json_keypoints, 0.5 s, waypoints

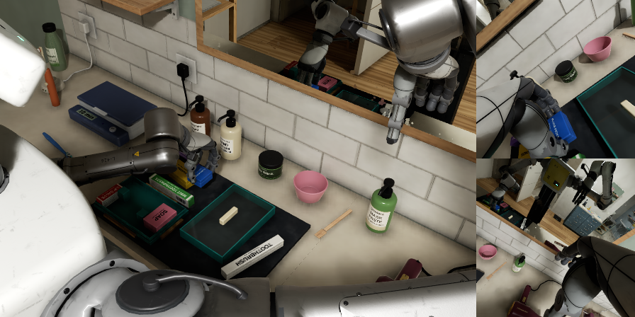R 614 -219 519, 0 0 -100, 100 0 0, 104, tips 9 -10 133, 25 112 135, 7 113 135, -11 113 131. L 613 265 101, 0 0 -100, -100 -8 0, 44, tips 13 -18 134, 25 -78 135, 7 -78 135, -11 -43 66. Base. Camera -30 -447 963, 56 51 -65, 68 -73 1
{"right": {"points": [614.2, -218.9, 639.1, 552.0, -218.9, 519.2, 675.7, -218.8, 518.9], "thumb": [8.8, -10.0, 133.1], "index": [24.9, 112.2, 134.9], "middle": [6.5, 112.7, 135.3], "ring": [-11.4, 113.1, 131.4]}, "left": {"points": [612.8, 264.4, 221.0, 581.2, 262.5, 100.9, 645.1, 267.4, 101.1], "thumb": [13.2, -17.7, 134.2], "index": [25.2, -78.1, 135.5], "middle": [6.8, -77.8, 135.4], "ring": [-10.9, -43.4, 65.6]}, "base": [0.0, 0.0, 0.000]}

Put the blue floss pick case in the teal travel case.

{"right": {"points": [613.9, -217.5, 639.6, 551.9, -217.7, 519.7, 675.6, -217.6, 519.5]}, "left": {"points": [582.6, 304.6, 224.7, 558.9, 311.5, 104.7, 605.7, 296.9, 104.7], "thumb": [13.2, -33.7, 132.2], "index": [24.4, -70.8, 134.3], "middle": [6.6, -69.4, 133.2], "ring": [-10.9, -45.2, 60.7]}, "base": [0.1, -0.1, 0.000]}
